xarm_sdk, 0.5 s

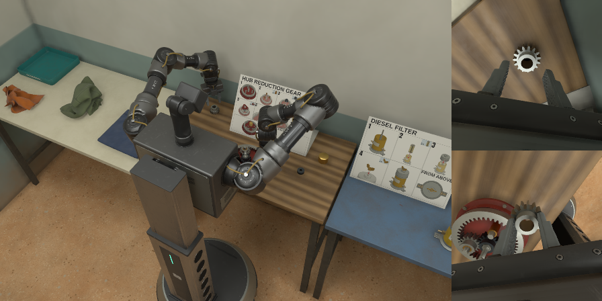R 348 -184 118, 0 -1 -100, -73 -69 0, 33. L 629 288 73, 0 0 -100, 76 -65 0, 54. Base. Camera -710 -721 1565, 54 39 -75, 52 -85 -6
right.set_servo_cartesian([348.2, -184.4, 118.1, 179.8, -0.5, -46.6])
right.set_gripper_position(257)
left.set_servo_cartesian([629.3, 288.1, 72.7, 179.9, 0.2, 49.8])
left.set_gripper_position(420)
base.move(0.0, 0.0, 0.0)

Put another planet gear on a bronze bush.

right.set_servo_cartesian([343.2, -56.5, 134.9, 180.0, -0.3, -44.5])
right.set_gripper_position(2)
left.set_servo_cartesian([629.3, 287.2, 72.9, 179.9, 0.1, 49.8])
